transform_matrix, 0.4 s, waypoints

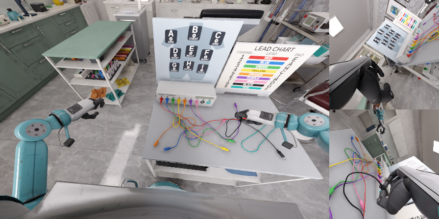R 465 -350 127, 45 18 -87, 31 88 34, 2, tips 18 35 106, 19 58 107, 6 45 63. L 429 338 182, 55 -6 -83, -71 50 -50, 13, tips 18 -27 107, 17 -67 108, 7 -43 74. Base. Head 4 52. Camera 129 6 598, 61 5 -79, 8 -100 0
right matrix: -0.834 0.315 0.452 0.465 0.430 0.885 0.178 -0.350 -0.344 0.343 -0.874 0.127; gripper: 0.002; thumb: 0.018 0.035 0.106; index: 0.019 0.058 0.107; middle: 0.006 0.045 0.063
left matrix: -0.448 -0.705 0.549 0.429 -0.863 0.501 -0.062 0.338 -0.231 -0.502 -0.834 0.182; gripper: 0.013; thumb: 0.018 -0.027 0.107; index: 0.017 -0.067 0.108; middle: 0.007 -0.043 0.074
base: 0.000 0.000 0.000
head: 0.076 0.908

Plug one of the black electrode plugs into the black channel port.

right matrix: -0.834 0.314 0.453 0.464 0.431 0.885 0.178 -0.350 -0.345 0.344 -0.873 0.128; gripper: 0.000; thumb: 0.018 0.041 0.103; index: 0.020 0.050 0.102
left matrix: -0.448 -0.706 0.549 0.429 -0.863 0.501 -0.061 0.338 -0.232 -0.501 -0.834 0.182; gripper: 0.012
base: 0.001 -0.016 0.215
head: 0.078 0.908
